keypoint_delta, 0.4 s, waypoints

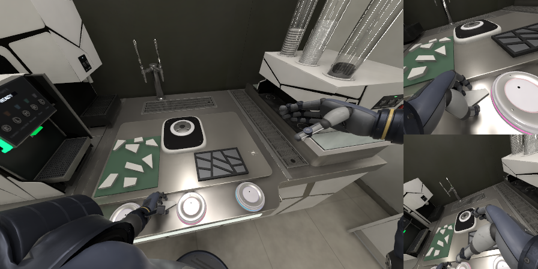R 230 213 274, -87 47 12, 15 2 99, 96, tips 15 -12 123, 21 106 124, 4 106 125, -13 107 122, -28 104 102. L -168 678 232, 39 91 11, 28 0 -96, 28, tips 15 -17 124, 15 -76 125, 6 -43 74, -10 -41 66, -21 -39 60. Camera 1596, 0 69 72, 100 0 0

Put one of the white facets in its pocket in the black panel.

R500500500 L499503500499499505502499494t500495500i500504500m500500500r500500500l500500500
